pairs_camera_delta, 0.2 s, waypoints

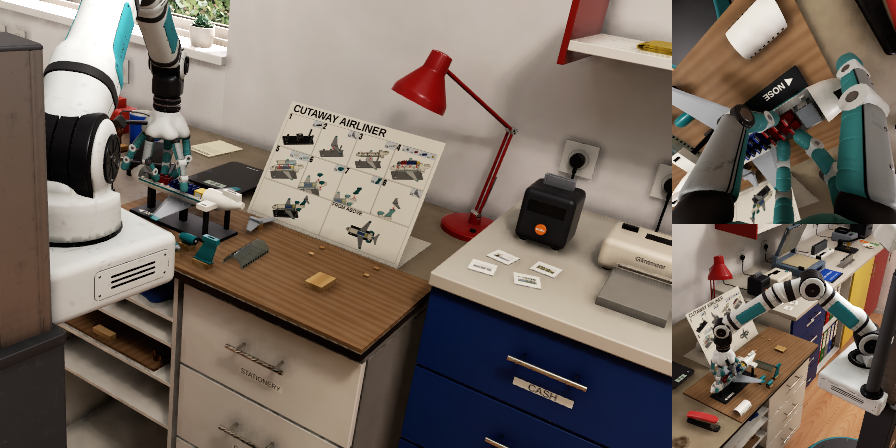R -394 -115 1569, -14 92 36, 51 -25 82, 26, tips 0 -23 147, 91 -30 145, 12 16 146, -12 16 146, -89 -29 145. Base. Camera 661, 13 -91 -39

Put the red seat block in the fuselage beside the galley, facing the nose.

position x=+0 y=+0 z=+0 grip=+1 thumb thumb_x=+0 thumb_y=+1 thumb_z=+0 index index_x=+0 index_y=+0 index_z=+0 middle middle_x=+0 middle_y=+0 middle_z=+0 ring ring_x=-1 ring_y=+0 ring_z=+0 little little_x=-1 little_y=+0 little_z=+0 | base forward=+0 left=+0 turn_left=+0.0
